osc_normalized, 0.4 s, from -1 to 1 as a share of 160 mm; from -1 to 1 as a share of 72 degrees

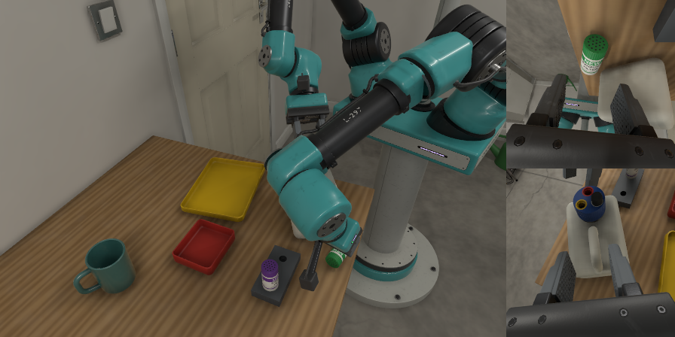R 564 -41 173, 53 59 -61, 74 -67 0, 42. L 707 134 87, -50 -4 -87, 8 -100 0, 56. Camera 1104 337 606, -54 -57 -62, -70 71 -6

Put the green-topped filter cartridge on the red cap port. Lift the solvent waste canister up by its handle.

[0.034, 0.026, -0.042, 0.000, 0.000, 0.000, 0.10, -0.012, -0.001, -0.060, 0.000, 0.000, 0.000, -0.02]
